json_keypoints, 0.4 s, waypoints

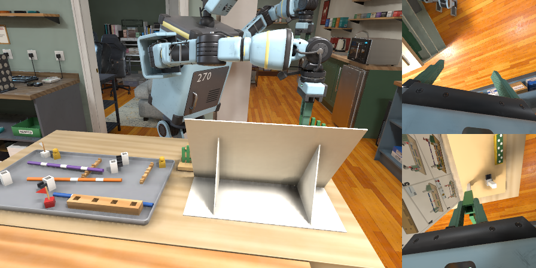R 644 -177 1067, 0 0 -100, -58 81 0, 22. L 346 430 1230, 0 0 -100, 0 100 0, 110. Base. Camera 918 -953 1339, -62 68 -40, 73 68 1
{"right": {"points": [644.0, -177.5, 1186.9, 656.0, -194.5, 1066.9, 631.4, -160.1, 1067.0]}, "left": {"points": [346.4, 430.3, 1350.1, 346.3, 495.2, 1230.1, 346.4, 365.2, 1230.2]}, "base": [0.0, 0.0, 0.000]}

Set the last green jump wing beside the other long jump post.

{"right": {"points": [643.7, -177.2, 1127.7, 650.1, -185.4, 1007.7, 638.3, -169.0, 1007.7]}, "left": {"points": [346.8, 429.9, 1349.8, 346.8, 494.9, 1229.8, 346.8, 364.9, 1229.8]}, "base": [0.6, 0.4, 0.000]}
